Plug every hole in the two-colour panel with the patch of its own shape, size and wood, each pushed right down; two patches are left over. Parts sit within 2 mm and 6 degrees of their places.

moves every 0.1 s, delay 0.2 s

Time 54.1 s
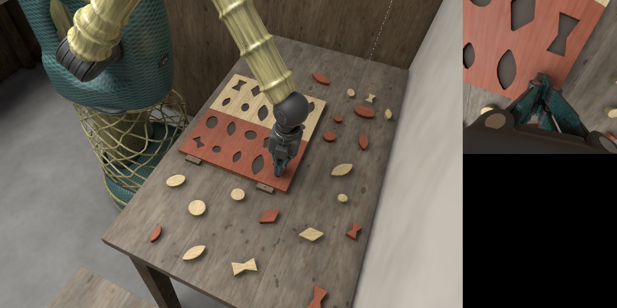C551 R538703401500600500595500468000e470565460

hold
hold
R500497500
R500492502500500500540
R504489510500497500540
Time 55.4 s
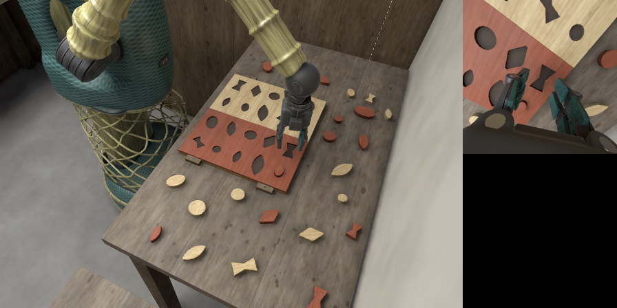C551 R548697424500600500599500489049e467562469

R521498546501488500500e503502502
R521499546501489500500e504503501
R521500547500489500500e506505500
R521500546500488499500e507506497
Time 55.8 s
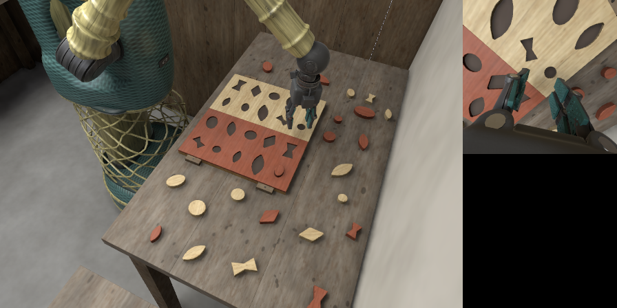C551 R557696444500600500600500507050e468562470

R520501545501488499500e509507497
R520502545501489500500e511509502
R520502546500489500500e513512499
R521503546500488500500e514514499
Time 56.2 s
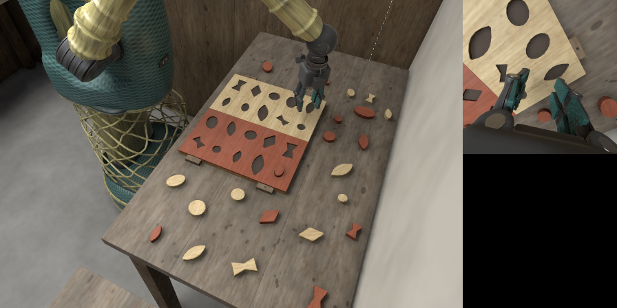C551 R566696465500600500597500525050e471564471

R521503545501488500500e516515496
R521504546501489499500e517517498
R520505545501489499500e518519498
R518507543500488500500e519521500
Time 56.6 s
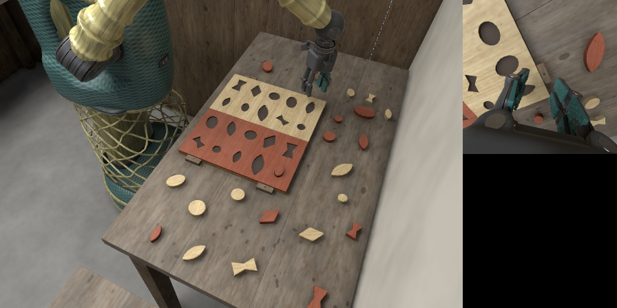C551 R575697485499600500591501542050e478570471

R517508538500488500500e519522496
R514508532501489499500e517520497
R511507524501490499500e513516501
R507505515500493500500e509512500
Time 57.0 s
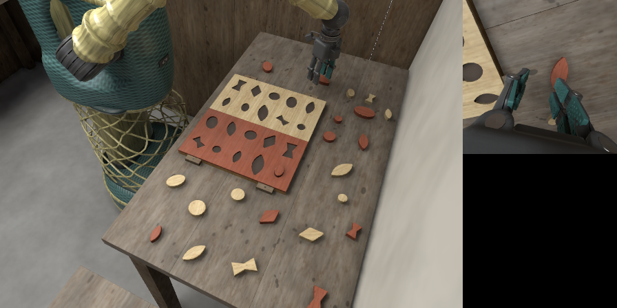C551 R583700504499600499582501557050e486580471

R504504509500495500500e506509496
hold
R500500501
hold
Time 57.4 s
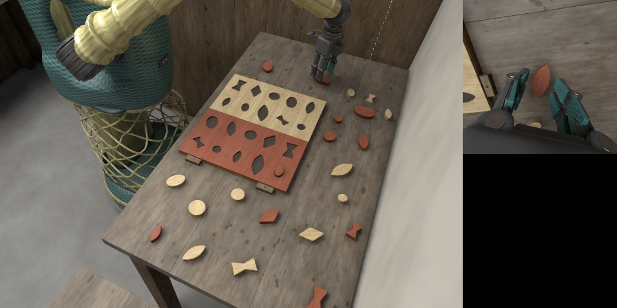C551 R587702512500600500575501566050e491585471

hold
hold
hold
hold
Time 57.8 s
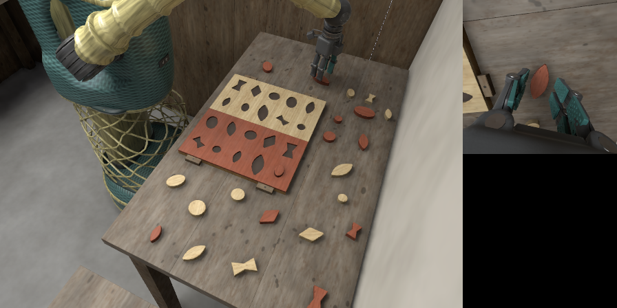C551 R587702512500600500574500567050e491586471

R501505499
R501510499500501499500
R501512499
R500511500
R500508500
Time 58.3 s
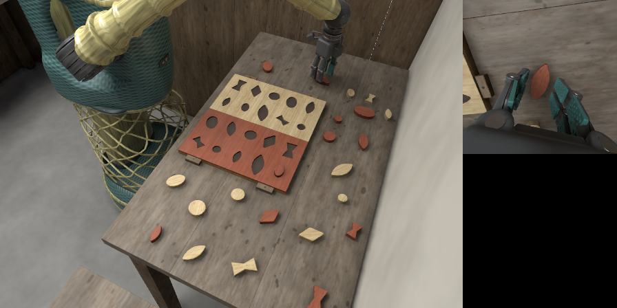C551 R587705512500600500575500566049e491586471

R500504500
R500501500
R500500500500500500460
R500500500500500500460
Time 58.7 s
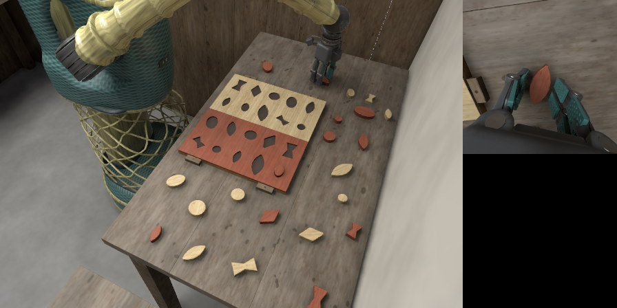C551 R588708512501600500575500566050e492588471

R500500500500500500460
R500500500500500500466
hold
Re501502494
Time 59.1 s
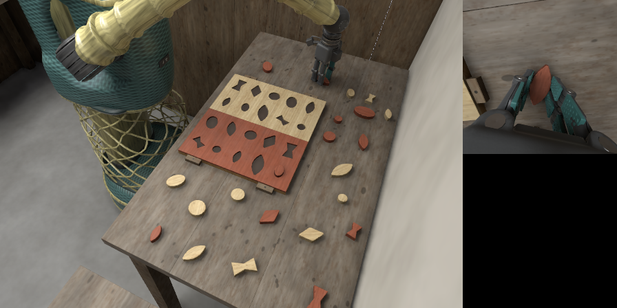C551 R588708512501600500575500566034e492588471

R499501500
Re502503494
hold
hold
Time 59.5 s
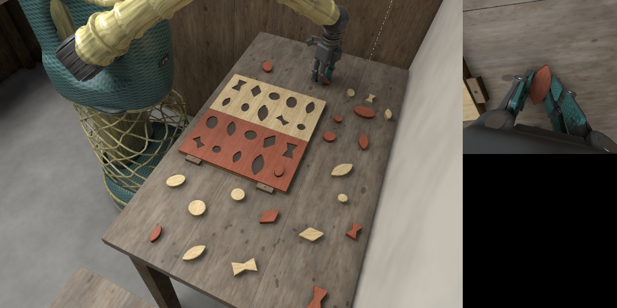C551 R588708512501600500575499566033e493588470

R500493500
R499485499
R494483491500503500500
R489485482500506500500
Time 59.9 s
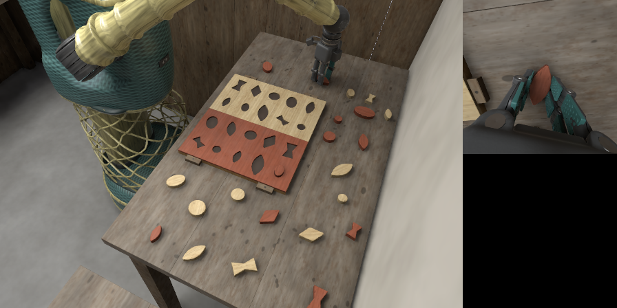C551 R588707512501600500575500566033e493588469

R483487472500508500500
R477487464500510500500e478478478
R473488459500511500500e476478475
R473490456500512501500e475478477
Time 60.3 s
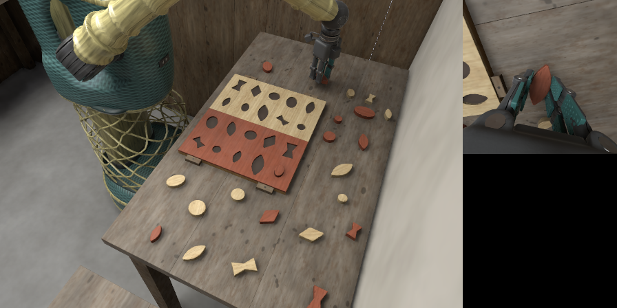C551 R583701504501600500580499560033e487581465

R473493456500511501500e476480479
R473494457500511501500e476482479
R472495456500511501500e476484480
R472496456500511501500e476485481
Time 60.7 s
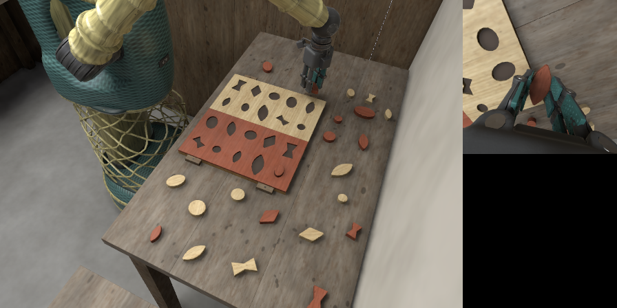C551 R571697485501600500589499545033e476571454

R472497457499511500500e476486481
R472497456499511500500
R472498456500511501500
R473499456500511501500
